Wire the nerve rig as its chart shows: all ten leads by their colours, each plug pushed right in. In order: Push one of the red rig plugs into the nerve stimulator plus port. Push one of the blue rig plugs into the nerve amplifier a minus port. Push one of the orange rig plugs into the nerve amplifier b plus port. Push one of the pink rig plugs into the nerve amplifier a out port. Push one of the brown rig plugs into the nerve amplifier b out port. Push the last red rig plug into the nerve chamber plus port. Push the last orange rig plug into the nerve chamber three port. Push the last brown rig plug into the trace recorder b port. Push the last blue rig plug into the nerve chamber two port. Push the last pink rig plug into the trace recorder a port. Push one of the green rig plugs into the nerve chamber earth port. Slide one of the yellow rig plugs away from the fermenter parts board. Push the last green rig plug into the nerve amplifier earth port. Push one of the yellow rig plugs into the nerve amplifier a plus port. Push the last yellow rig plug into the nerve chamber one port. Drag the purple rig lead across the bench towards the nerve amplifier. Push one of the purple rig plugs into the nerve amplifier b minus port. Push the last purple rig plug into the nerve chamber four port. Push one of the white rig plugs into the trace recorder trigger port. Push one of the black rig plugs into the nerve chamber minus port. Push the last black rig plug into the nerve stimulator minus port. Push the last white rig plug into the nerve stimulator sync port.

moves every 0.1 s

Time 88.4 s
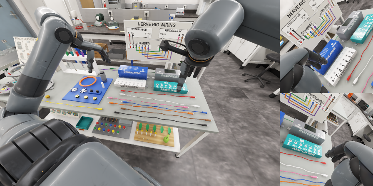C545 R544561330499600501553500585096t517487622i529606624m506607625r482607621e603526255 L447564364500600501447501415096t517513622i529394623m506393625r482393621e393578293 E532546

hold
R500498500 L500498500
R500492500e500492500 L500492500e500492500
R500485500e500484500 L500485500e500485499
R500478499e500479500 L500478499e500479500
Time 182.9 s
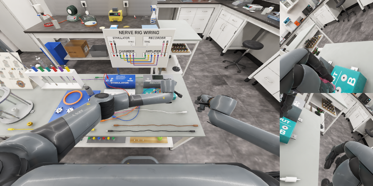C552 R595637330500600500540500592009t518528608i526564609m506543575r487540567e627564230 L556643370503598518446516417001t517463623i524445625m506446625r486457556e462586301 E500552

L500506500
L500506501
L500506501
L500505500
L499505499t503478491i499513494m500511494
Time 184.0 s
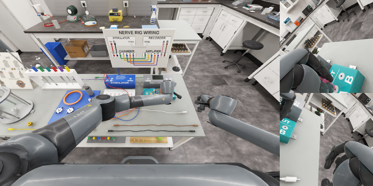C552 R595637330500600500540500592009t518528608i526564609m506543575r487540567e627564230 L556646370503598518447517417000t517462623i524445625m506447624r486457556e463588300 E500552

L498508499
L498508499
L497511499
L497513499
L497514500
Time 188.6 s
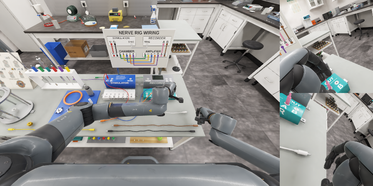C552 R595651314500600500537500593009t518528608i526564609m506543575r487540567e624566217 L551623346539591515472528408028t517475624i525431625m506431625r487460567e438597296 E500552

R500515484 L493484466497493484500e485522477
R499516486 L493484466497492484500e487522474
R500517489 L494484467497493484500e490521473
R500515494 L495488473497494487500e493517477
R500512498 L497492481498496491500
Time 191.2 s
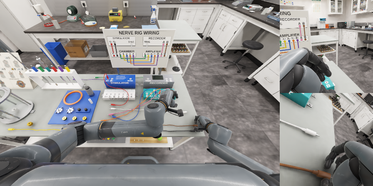C552 R598666310500600500534500594009t517528607i525563608m506543575r487540567e620575213 L548613326564575518495528404028t517475624i525431625m506431625r487460567e431609281 E500552

hold
hold
hold
hold
hold
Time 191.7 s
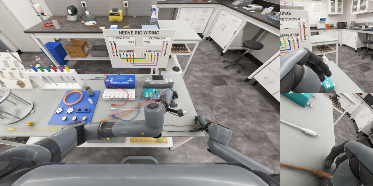C552 R598666309499600500534500594008t518529608i525564609m506543575r487540567e620575212 L548613326564575518495528404028t517475624i525431625m506431625r487460567e431609280 E500552

Rt499499500
Rt500501500i500497500
Rt500504500i500495500
R500501500
Ri500495500
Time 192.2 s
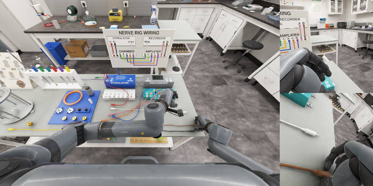C552 R598666309499600500534500594004t517531608i525560609m506543575r487540567e620575212 L548613326564575518495528404028t517475624i525431625m506431625r487460567e431609280 E500552

Rt500502500i500495500
Rt500502500i500495500
Rt500499499i500499499
Rt501502498i500498498m500500498r500500498
Rt501504498i500497498m500500497r500500497
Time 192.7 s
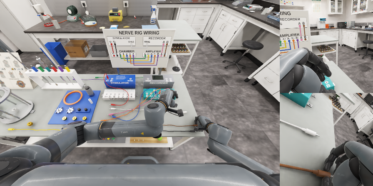C552 R598666309499600500534500594001t517532607i525556608m506543575r487541566e620575212 L548613326564575518495528404028t517475624i525431625m506431625r487460567e431609280 E500552

R500501500m500500497
Rt501505499i500496499m500500497r500500497
Rm500500497r500500497
Ri500495498m500500497r500500497
R500499500t501506498i500494498m500500497r500500497
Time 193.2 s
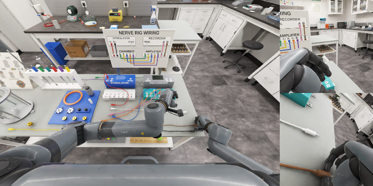C552 R598666309499600500534500594000t517533607i525555608m506543569r487541561e620575212 L548613326564575518495528404028t517475624i525431625m506431625r487460567e431609281 E500552

R500490500t501509497i499492496m500500497
R500479501t501510496i499492495m500500497r500501497
R496468505498500504500t501511496i499491495m500500497
R490462508496500508500t502510496
R484467509495500512500m500501498r500501499
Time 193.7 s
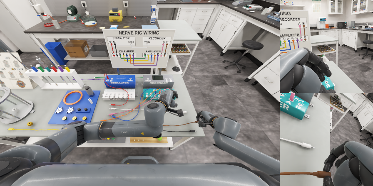C552 R595652312491600497534506594000t516535607i525555609m506544565r487542557e624564215 L548613326564575518495528404028t517475624i525431625m506431625r487460567e431609281 E500552

R481477509493500514500e509467524
R480483510493499515500e508469528
R480486511493499516500
R481488511493500516500
R481488511493500516500
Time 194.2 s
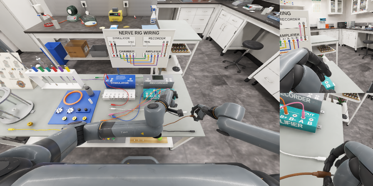C552 R583643316463592484528527592000t516535607i525555609m506545564r486542557e627548228 L548613326564575518495528404028t517475624i525431625m506431625r487460567e431609280 E500552

R481489511493500516500
R481489512493500516500
R481489512493500516500
R480489511493500516500
R480490511493500516500
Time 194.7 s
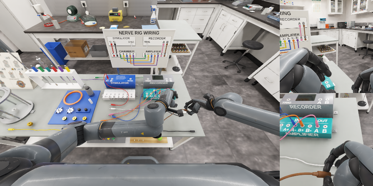C552 R573637322441576474518544588000t516535607i525555609m506545564r486542557e628548237 L548614326564575518495528404028t517475624i525431625m506431625r487460567e431609280 E500552

R480490511493500515500
R483491509494500513500
R488494506496499509500 L502503500
R494497503498500505500 L515517499
R498499501 L527529498
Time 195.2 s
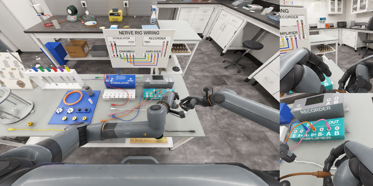C552 R564633325427560468508554584000t516535607i525555609m506545564r486542557e628559240 L553618326564575518495527404028t517475624i525431625m506431625r487460567e433610280 E500552

L521522498
Rt504510496i499490494
hold
L498499500
hold
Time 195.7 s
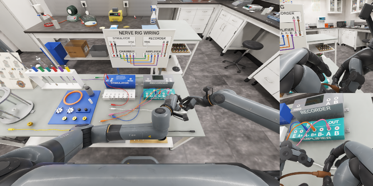C552 R564633326427560468508554584000t516535607i525555609m506545564r486542557e628559240 L556622326564575518495528404028t517475624i525431625m506431625r487460567e438612279 E500552

hold
hold
L506506500
L511511500e509500502
L512513500
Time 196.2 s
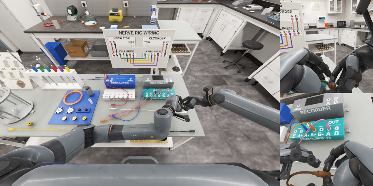C552 R564633326427560468508554584000t516535607i525555609m506545564r486542557e628559240 L558625326564575518495528404028t517475624i525431625m506431625r487460567e439612279 E500552

L510511500
L506507500
hold
hold
hold
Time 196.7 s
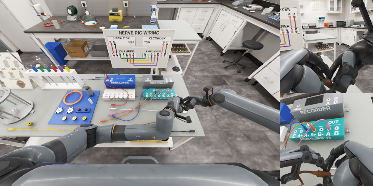C552 R564633326427560468508554584000t516535607i525555609m506545564r486542557e628559240 L561628326564575518495528404028t517475624i525431625m506431625r487460566e442612278 E500552

hold
Lt500498500i500503500m500502500
Lt500495500i499506500m500505500
Lm500505500
Lt500495500i499506500m500505500
Lt500495500i499506500m500505500
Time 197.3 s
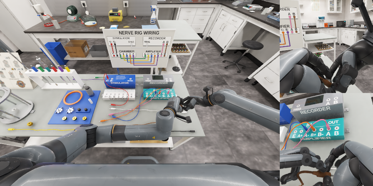C552 R564633326427560468508554584000t516535607i525555609m506545564r486542557e627559240 L561628326564575518495528404018t517471624i525438625m506436625r487460566e442612278 E500552

Lt500495500i499506500m500505500
Lt500494500i499507500m500505500
Lt500493500i500503500m500506500
Lt501494499i500504499m500503499
Lt502484495i499509497m500508497r500500498
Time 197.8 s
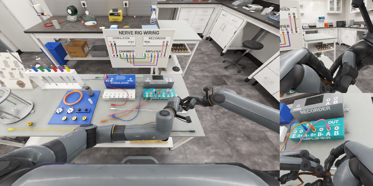C552 R564633326427560468508554584000t516535607i525555609m506545564r486542557e627559240 L561628326564575518495528404008t516468625i524444625m506442625r487460566e442612278 E500552

Lt503474490i499515495m500512494r500500497
Lt505469486i499518493m500515492r500500497
Lt504476490i499513494m500512494r500500497
Lt504479492i499511495m500510495r500500497
Lr500500497
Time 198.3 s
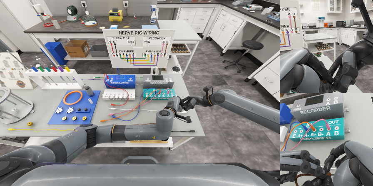C552 R564633326427560468508554584000t516535607i525555609m506545564r486542557e627559240 L561628326564575518495527404001t515463623i524448625m506444625r487460562e442612278 E500552

Rt504507497i499492495 Lr500500497
Rt502503499i500497498
Rt500499500i500501500 Lr500499498
Rt500499500i500501500
Rt500498500i500502500
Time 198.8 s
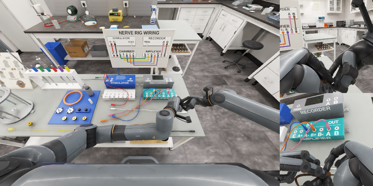C552 R564633326427560468508554584000t515534607i525557609m506545564r486542557e627559240 L561628326564575518495527404001t515463623i524448625m506444625r487459558e442612278 E500552

Rt500497500i500502500 Lr500499498
Rt501494500i501506499m500500501r500500501
Rt502492501i501507500m500499505r500499505
Rt502492502i500505500m500500506r500499505
Rt502493502m500500506r500499505 Lt504476490i499512495m500512494r500499500
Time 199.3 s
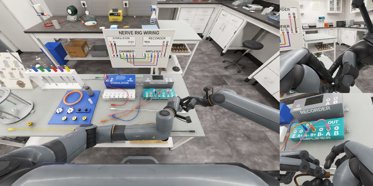C552 R565633326427560468508554584010t516527607i526564609m506544569r487541561e627559240 L561627326564575518495528404001t515463623i524448625m506444625r487458556e442612278 E500552

Rt503495501m500500506r500499505 Lt505474489i499514494m500513493
R499499499t503496501r500499504 Lt505471487i499515493m500514492
R500498500m500500503
R506493503t503498500r500500501
R513487507m500500501r500500501 Lm500516492
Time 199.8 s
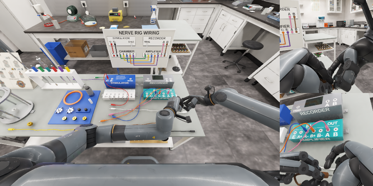C552 R566631327427560468508554584014t519524607i526564609m506544574r487540566e628559240 L561628326564575518495527404000t514461623i524450623m506442625r486457556e442612279 E500552

R518485508t500502500 Lt505479492i499508497m500515493
R519486508t498505499 Lt505481493i499507498m500514494
R512491505t498505500
R504496502t499503500 Lm500514493
hold
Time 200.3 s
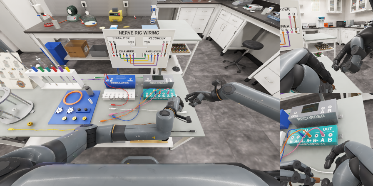C552 R572626329427560468508554584009t517528607i526564609m506544575r487540567e628556240 L561628326564575518495528404000t515462623i524451624m506443625r486457556e442612278 E500552

hold
R504501500501500496500
R508501500503500493500 L500500501
R512500500505500489500 L500500507501502503500
R515500500506500485500 L501499515502505507500
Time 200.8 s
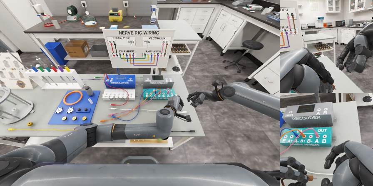C552 R577627330435570472514548586009t518529607i526564609m506544575r487540567e628551240 L561628328562577518492528404000t515462623i524451624m506443625r486457556e442612280 E500552

R516501500507500484500 L502499524502507511500
R516501501507501484500 L503500531502509513500e505475531
R517501501507501484500 L504499534503511515500
R517501501507500484500 L503499535503511515500t506478491i499507496
R515501500507500484500 L503499533503510515500t506476490i499508496m500515492
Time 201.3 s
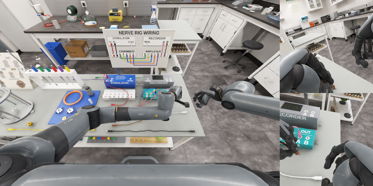C552 R587628330460590482528530591009t518529607i526564609m506544575r487540567e625533241 L563628345543589512468528409000t515462623i524451624m506443625r486457556e445599294 E500552

R515502499507500484500 L503499533503510515500t506473488i499509495m500517491
R514502499506500484500 L504498534503510515500t506472487i499510495m500517490e516466523
R515502500507501484500 L504499534503510515500e518464521
R517502500507501484500 L504500533503510515500
R516502500507500485500 L504503532503510514500
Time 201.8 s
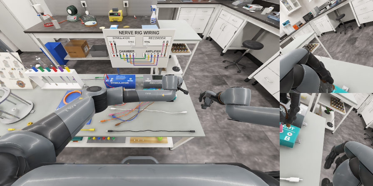C552 R597629331488599494535509593009t518529607i526564609m506544575r487540567e622524244 L564628363519598511445520419000t515461623i524450624m506443625r486457556e455581306 E500552

R512502500506500487500 L503516528503509512500
R509501501505500490500 L502529522502507510500
L501532512
L500527503501501501500e511504495
L499516499
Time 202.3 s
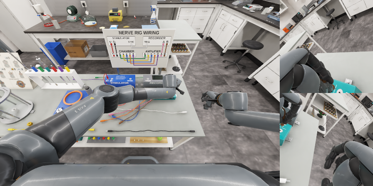C552 R600630331500600500535500594009t518529607i526564609m506544575r487540567e623527243 L565642370508599512436515425000t515461623i524450624m506443625r486457556e467578304 E500552

Lt505479491i499507497m500515492
L499501499t505481493i500506498m500514493
hold
hold
hold
L500501499
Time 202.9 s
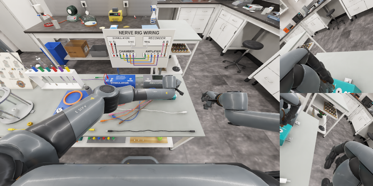C552 R600630331500600500535500594009t518529607i526564609m506544575r487540567e623527243 L565642370509599512436515425000t515462623i524450624m506443625r486457556e467578304 E500552

L500503498
L500504497
L500505498
L500505500e503498500
L500505502e504495501
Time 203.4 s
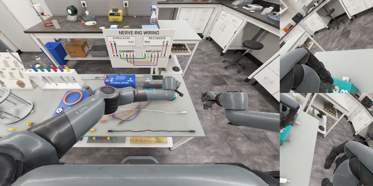C552 R600630331500600500535500594009t518529607i526564609m506544575r487540567e623527243 L565645370509599512436515425000t515462623i524450624m506443625r486457556e468579303 E500552

L500505502t504479492i499509496m500512495e504496501
L499505501e503498501
R500500500 L499505499t504478491i499510496m500513494e502499501
Lt505475489i499511495m500515492e501499501
Lt505473488i499512494m500517492
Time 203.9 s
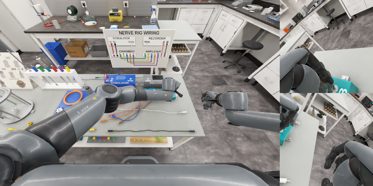C552 R600630331500600500535500594009t518529607i526564609m506544575r487540567e623527243 L565646370509599513436515425000t515461623i524451624m506442625r486457556e469577304 E500552

Lt506472487i499513494
Lm500517491
hold
hold
hold
